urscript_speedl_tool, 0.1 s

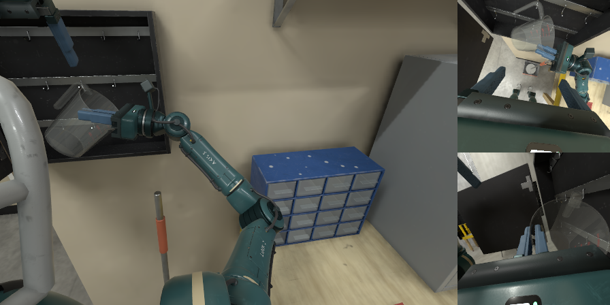R -328 197 513, -98 -17 -6, -8 5 100, 8. L -324 61 411, -7 91 42, 98 0 18, 110. Camera 418, 0 50 87, 100 -1 0

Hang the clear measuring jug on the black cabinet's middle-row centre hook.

speedl(in_tool([0.000, -0.001, 0.000, -0.05, 0.01, 0.06]), a=5) # right
rq_move(172) # right
speedl(in_tool([0.000, 0.000, 0.000, 0.00, 0.00, 0.00]), a=5) # left
rq_move(0) # left
